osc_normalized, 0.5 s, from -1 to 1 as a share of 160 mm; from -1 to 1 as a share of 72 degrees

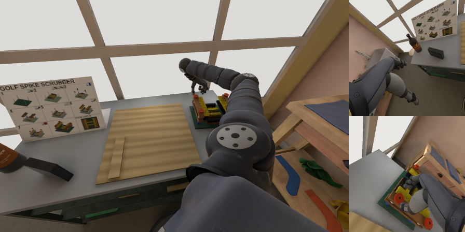R 388 -696 162, 0 -1 -100, -63 -78 0, 46, tips 12 16 124, 25 76 125, 7 78 125, -10 42 58, -22 41 53. L 402 303 461, 0 0 -100, -100 0 0, 96, tips 15 12 123, 21 -106 124, 4 -106 125, -13 -107 122, -28 -104 102. Base. Head -52 44. Camera 101 -65 604, 44 -57 -70, -79 -61 0

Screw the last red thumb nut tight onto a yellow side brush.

[-0.485, -0.220, 0.248, 0.001, 0.002, 0.249, -0.07, 0.001, 0.015, 0.000, 0.000, 0.000, 0.000, 0.000, 0.000, 0.000, 0.001, -0.007, 0.032, 0.001, -0.007, 0.028, 0.000, 0.000, 0.000, 0.000, 0.000, 0.000, -1.00, 0.000, 0.000, 0.000, 0.000, 0.000, 0.000, 0.000, 0.000, 0.000, 0.000, 0.000, 0.000, 0.000, 0.000, 0.000, 0.000, 0.000, 0.000, 0.000, 0.000]
